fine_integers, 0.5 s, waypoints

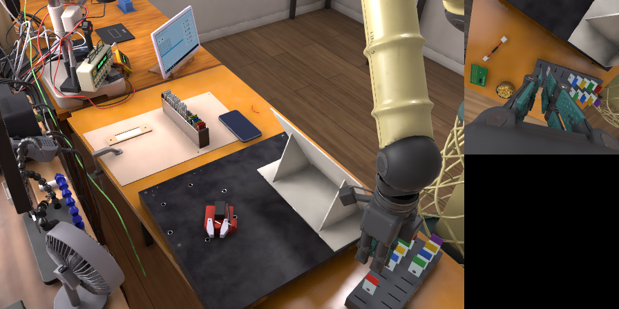R 679 -5 169, 1 0 -100, -99 -13 -1, 12. Base. Camera 1157 195 824, -46 -59 -67, -78 62 -1
67868,-458,16929,-23601,20675,-57,1199,0,0,0

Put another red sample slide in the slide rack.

65466,57,10977,-23422,20916,-76,1200,9,9,1
